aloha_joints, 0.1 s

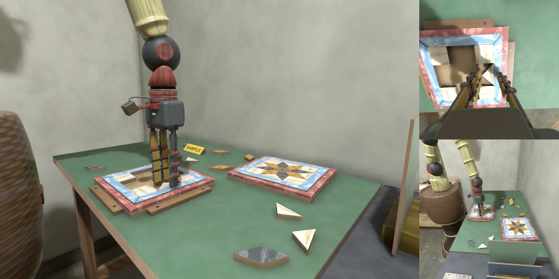R joints 18 14 42 106 0 18 -22, 443 -132 867, 0 0 -100, 7 -100 0, 41. Torso joints 288. Camera 206 -588 1059, 62 76 -20, 78 -63 0
[0.311, 0.247, 0.729, 1.854, -0.002, 0.308, -0.382, 0.31, 0.288]

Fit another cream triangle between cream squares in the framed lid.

[0.333, 0.228, 0.709, 1.855, -0.002, 0.347, -0.412, 0.31, 0.288]
